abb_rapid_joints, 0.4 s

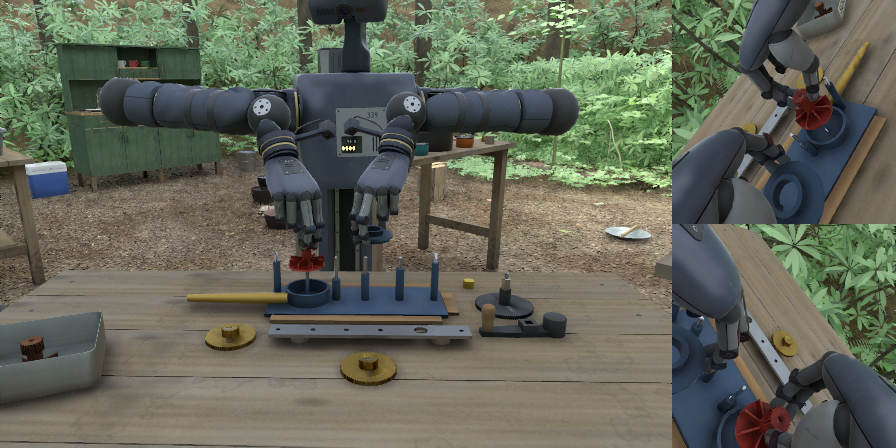R joints 102 58 -102 121 63 -60 56, 526 -187 112, 4 1 -100, 96 26 4, 14, tips 15 32 124, 23 61 126, 6 59 125, -10 43 56, -22 41 51. L joints 92 20 -89 108 -117 67 -126, 488 -66 108, -1 0 -100, -77 64 0, 68, tips 15 -5 125, 24 -88 126, 6 -88 126, -10 -43 56, -22 -42 51. Torso joints 587. Base. Camera 1305 -274 360, -95 17 -27, 18 98 -1
T_ROB_R: MoveAbsJ [102.4,57.9,-101.8,120.5,63.2,-60.3,56.5], vmax, fine, tool0;
T_ROB_R: g_MoveTo 13.8;
T_ROB_R: Set_thumb [15.0,31.6,123.9];
T_ROB_R: Set_index [23.2,61.3,125.5];
T_ROB_R: Set_middle [5.9,59.4,124.9];
T_ROB_R: Set_ring [-10.4,43.2,55.6];
T_ROB_R: Set_little [-22.0,41.4,50.6];
T_ROB_L: MoveAbsJ [91.7,20.4,-88.9,108.1,-116.8,67.3,-125.9], vmax, fine, tool0;
T_ROB_L: g_MoveTo 67.9;
T_ROB_L: Set_thumb [14.7,-5.3,124.8];
T_ROB_L: Set_index [23.7,-88.2,125.8];
T_ROB_L: Set_middle [6.1,-88.2,125.6];
T_ROB_L: Set_ring [-10.0,-43.4,55.6];
T_ROB_L: Set_little [-22.0,-42.0,51.1];
Set_torso [587.0];
Set_base [0.0,0.0,0.0];

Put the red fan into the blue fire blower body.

T_ROB_R: MoveAbsJ [102.1,57.8,-101.8,120.5,62.9,-60.3,56.6], vmax, fine, tool0;
T_ROB_R: g_MoveTo 0.3;
T_ROB_R: Set_thumb [15.5,45.5,119.0];
T_ROB_R: Set_index [21.6,51.8,122.5];
T_ROB_R: Set_middle [5.9,53.5,122.6];
T_ROB_R: Set_ring [-10.7,43.5,55.5];
T_ROB_R: Set_little [-21.5,41.3,50.5];
T_ROB_L: g_MoveTo 53.0;
T_ROB_L: Set_thumb [15.3,-14.6,124.7];
T_ROB_L: Set_index [22.9,-82.8,125.9];
T_ROB_L: Set_middle [6.4,-84.7,125.4];
T_ROB_L: Set_ring [-10.1,-43.7,55.4];
T_ROB_L: Set_little [-21.6,-42.1,51.3];
Set_base [-0.1,0.0,0.0];
